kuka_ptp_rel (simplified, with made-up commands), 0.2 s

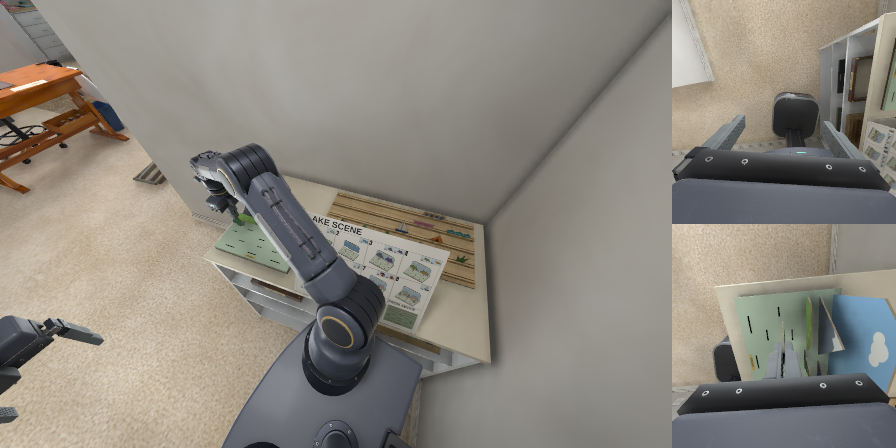R joints 1 56 -20 55 -3 66 157, 623 -324 954, 0 0 -100, 21 -98 0, 2. L joints -30 16 -12 96 -16 76 23, 421 150 1153, 0 0 -100, 0 -100 0, 110. Torso joints 582. Base. Head -58 52. Camera 14 -64 1589, 33 -53 -79, -85 -53 0

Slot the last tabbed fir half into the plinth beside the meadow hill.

R: PTP_REL {A1 0.52, A2 5.37, A3 0.36, A4 -7.56, A5 0.68, A6 2.40, A7 0.95}
R: GRIP(0.4)
